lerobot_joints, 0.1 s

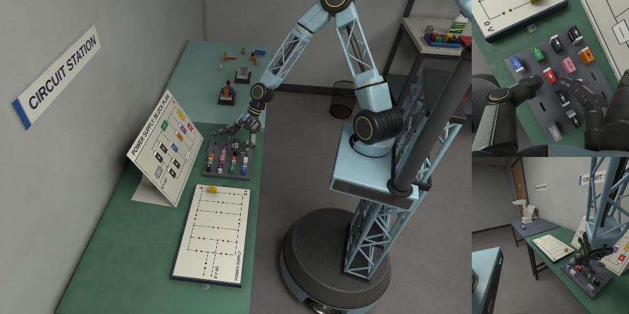R joints 46 42 46 129 11 11 -5, 605 68 83, 22 48 -85, 95 -31 7, 24, tips 0 -24 176, 30 123 159, 0 23 178, -30 125 157. Torso joints 516. Camera 243 1141 1127, 23 -68 -70, -94 -35 2
{"j1.pos": 46.5, "j2.pos": 41.6, "j3.pos": 46.0, "j4.pos": 129.4, "j5.pos": 11.4, "j6.pos": 11.1, "j7.pos": -4.7, "grip.pos": 16, "thumb_x.pos": 0.0, "thumb_y.pos": -24.4, "thumb_z.pos": 175.7, "index_x.pos": 30.3, "index_y.pos": 122.9, "index_z.pos": 158.7, "middle_x.pos": 0.0, "middle_y.pos": 22.6, "middle_z.pos": 177.8, "ring_x.pos": -30.3, "ring_y.pos": 124.8, "ring_z.pos": 156.8, "t1.pos": 516.0}

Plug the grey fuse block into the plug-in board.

{"j1.pos": 51.4, "j2.pos": 44.3, "j3.pos": 46.8, "j4.pos": 125.4, "j5.pos": 5.9, "j6.pos": 21.1, "j7.pos": -11.8, "grip.pos": 16, "thumb_x.pos": 0.0, "thumb_y.pos": -23.9, "thumb_z.pos": 175.6, "index_x.pos": 30.3, "index_y.pos": 125.4, "index_z.pos": 156.3, "middle_x.pos": 0.0, "middle_y.pos": 22.7, "middle_z.pos": 177.7, "ring_x.pos": -30.3, "ring_y.pos": 124.6, "ring_z.pos": 157.0, "t1.pos": 516.0}
